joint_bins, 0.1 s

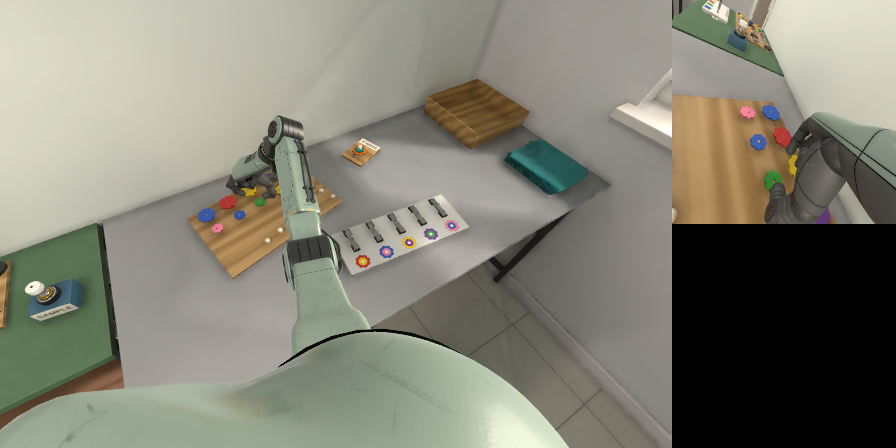R joints -37 45 61 35 -91 -64, 549 504 49, -1 1 -100, -28 96 1, 32, tips 21 21 132, 21 92 133, 8 52 89, -13 48 80. Torso joints 570. Base. Head 24 54. Camera 97 30 740, 54 24 -81, 41 -91 0

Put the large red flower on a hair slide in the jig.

123 134 115 128 134 125 71 128 128 128 128 128 128 128 128 128 128 128 128 128 128 128 128 128 128
